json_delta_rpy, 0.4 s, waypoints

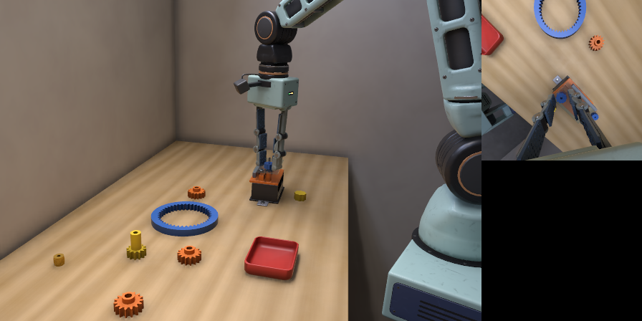R 438 -39 103, -1 0 -100, 99 -11 0, 32. Base. Camera -37 765 397, 54 -78 -31, -82 -58 3

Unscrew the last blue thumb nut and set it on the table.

{"arm": {"position": {"x": -1.2, "y": -0.2, "z": -0.8}, "rotation": {"roll": 0.0, "pitch": 0.0, "yaw": -49.4}}}
